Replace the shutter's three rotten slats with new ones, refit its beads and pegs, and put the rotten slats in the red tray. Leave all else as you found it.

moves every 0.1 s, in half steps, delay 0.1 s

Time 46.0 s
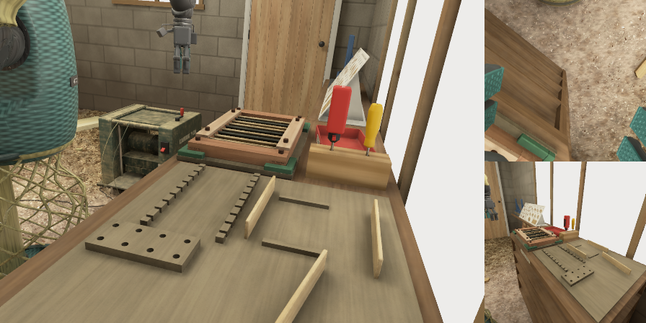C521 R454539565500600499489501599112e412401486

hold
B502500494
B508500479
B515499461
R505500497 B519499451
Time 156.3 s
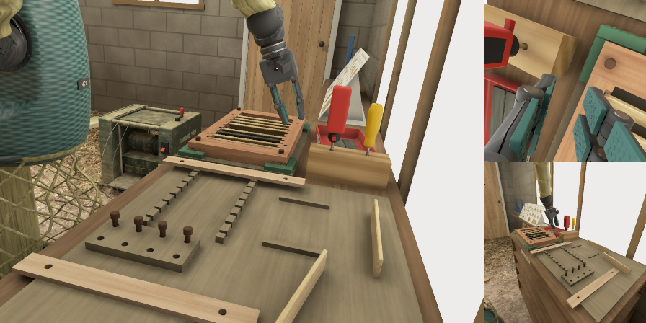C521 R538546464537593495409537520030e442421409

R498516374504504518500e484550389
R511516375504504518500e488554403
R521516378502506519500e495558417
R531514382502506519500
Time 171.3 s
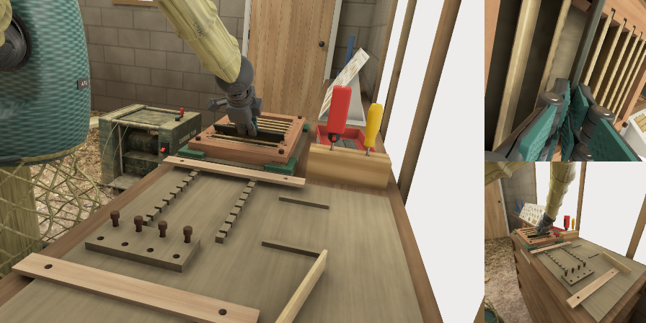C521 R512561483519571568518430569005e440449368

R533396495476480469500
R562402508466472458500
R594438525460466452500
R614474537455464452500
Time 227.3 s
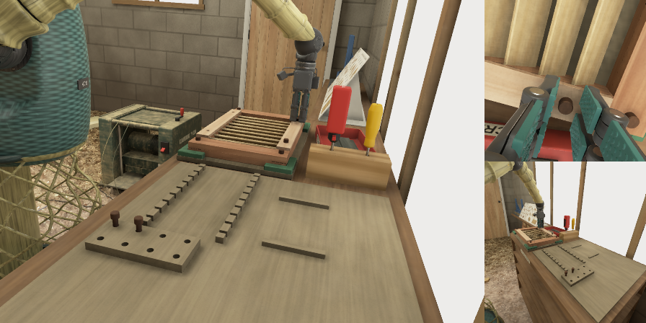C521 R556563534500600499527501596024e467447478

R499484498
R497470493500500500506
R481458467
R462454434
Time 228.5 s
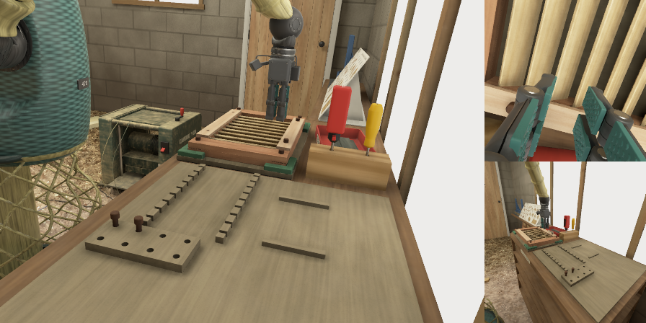C521 R530552487500600500527500596030e448419448

R437500386
R438500387
R438500387
R440500387e449480422
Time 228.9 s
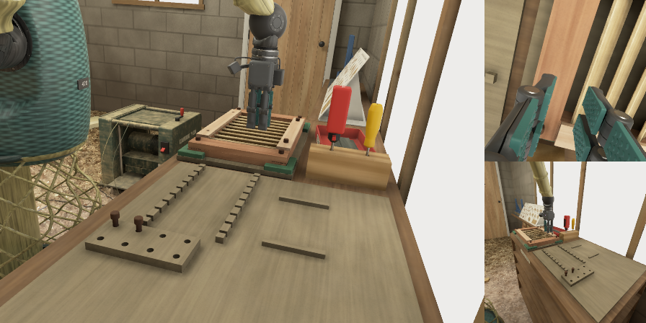C521 R517552462500600500527500596030e438412431

R440500387
R440500387
R438500387
R438500387e439490426
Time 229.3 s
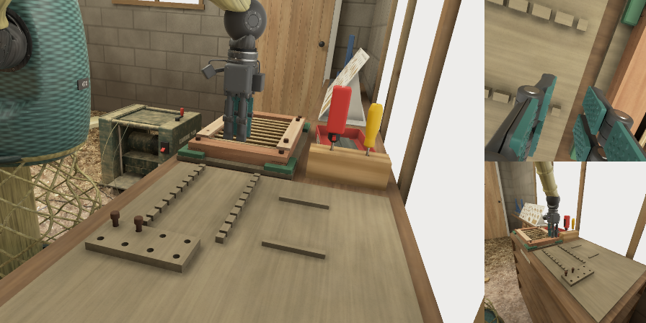C521 R504552438500600500527500596030e426407414

R439500385
R441500384
R440500387498500501500
R441500388e432502434
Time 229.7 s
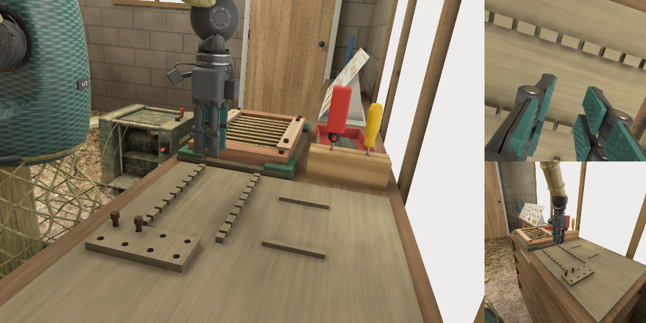C521 R490552413500600500527500596030e412406397

R439502385
R439506385
R443508389
R446512397e443516449
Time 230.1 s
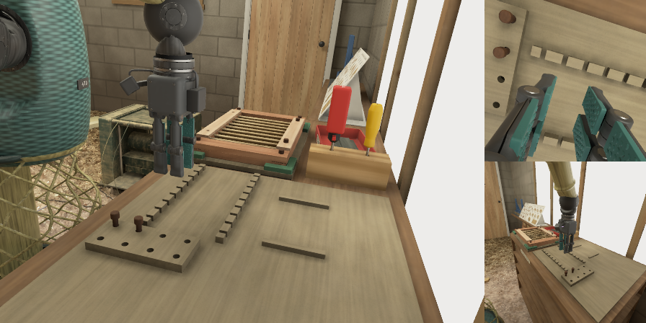C521 R477553389500600501526499596030e397407383

R454522413
R464530433
R484520463
R497506488
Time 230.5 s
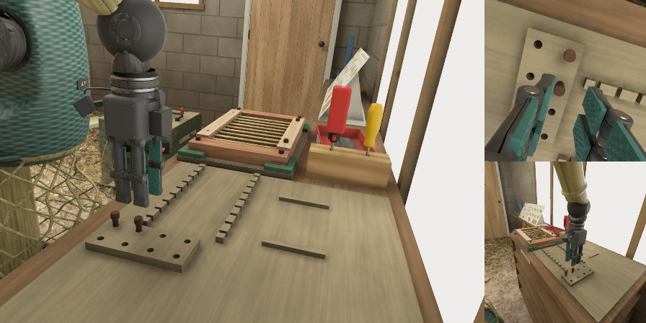C521 R468558372500600501527499596030e387411372

hold
R500498500
R500502500500500500494
R500522500
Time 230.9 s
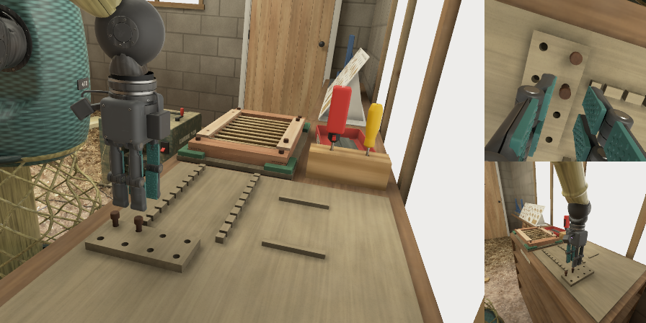C521 R468558371500600500527500596030e388411372

R500540500
R502544499
R500534500e525514493
R498516501e513508494
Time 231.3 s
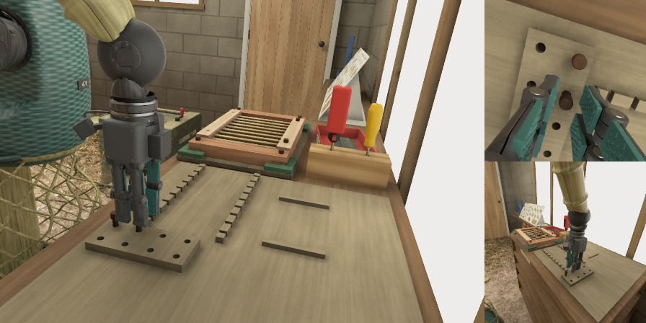C521 R468566371500600500526500596024e393414372

Re504502498
R501498502
R501500502500500500476
hold
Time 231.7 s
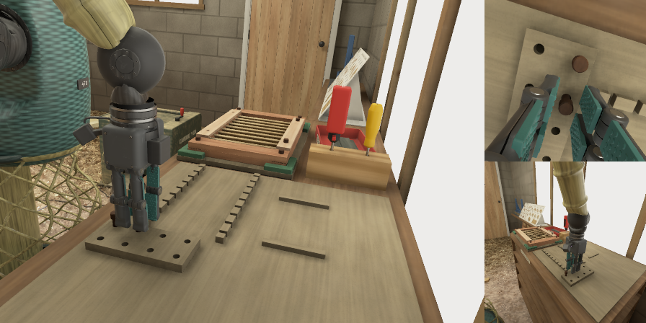C521 R468567371500600500527500596024e395415371

hold
hold
hold
hold
R500474500
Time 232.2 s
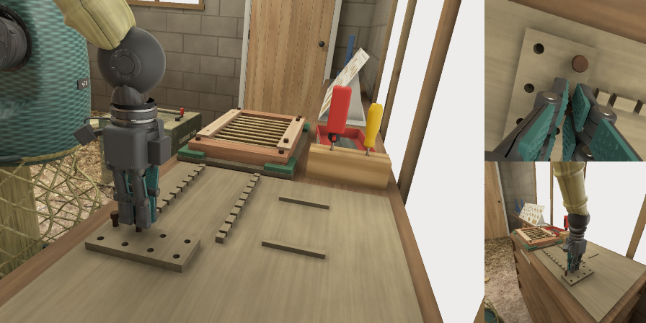C521 R468567371500600500527500596008e395415371

R501448506
R505438533e467474523
R513442564e484470538
R520456592e509468551
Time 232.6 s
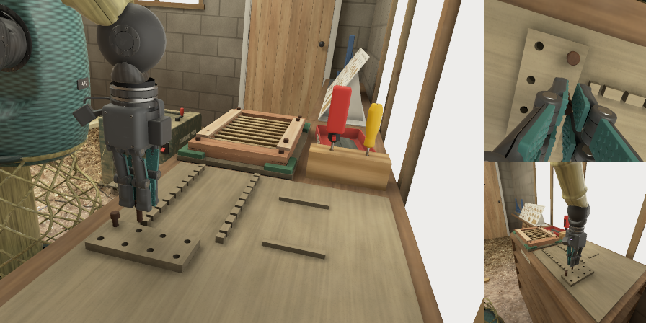C521 R469559374500600500527500596008e389411373

R524470610e527470556
R522484617e536476558
R523490619e541480559
R523492619502500499500e542484560
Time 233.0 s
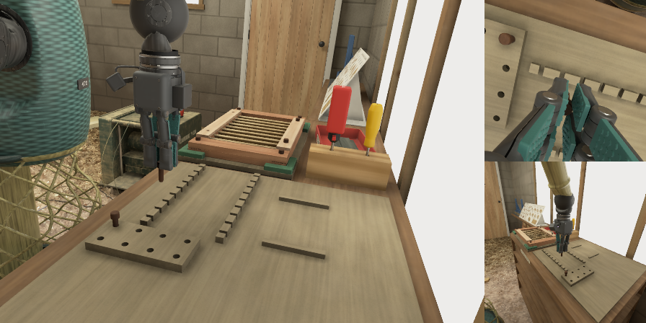C521 R473552396500600499527501596008e395404387

R523492619e542486562
R523492619e541488563
R526492620e541490563
R526494620e539494564
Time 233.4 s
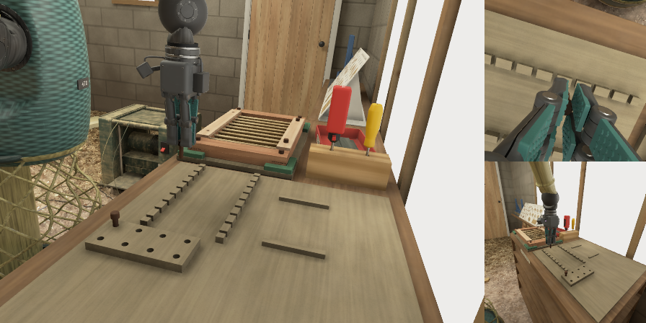C521 R478550421500600499527501596008e404400402

R526492620e538496566
R525492618e536496567
R525492618e536498567
R523494619e534502568
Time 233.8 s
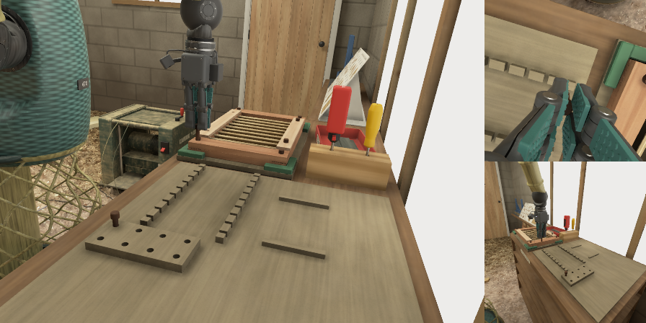C521 R483548447500600499527501596008e412398419

R525494618e534504568
R524498616e534508568
R523506608e536512567
R519522588e538518558
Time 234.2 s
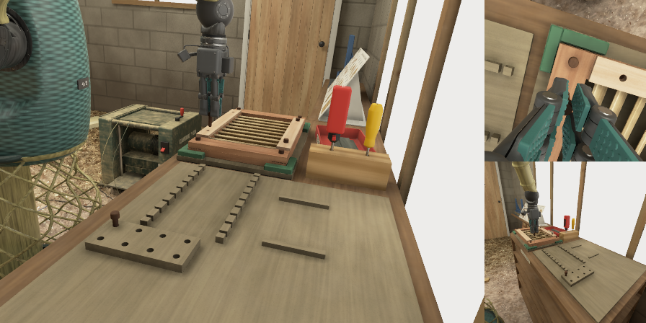C521 R488548472500600499527501596008e419399435

R515528563
R508522534
hold
hold
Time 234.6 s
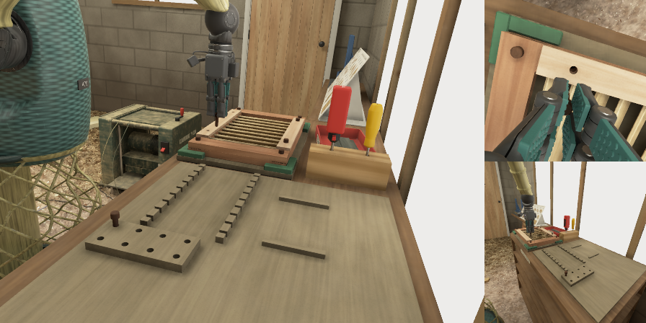C521 R491552487500600499527501596008e426402446

hold
R486504504
R471508508
R469510509
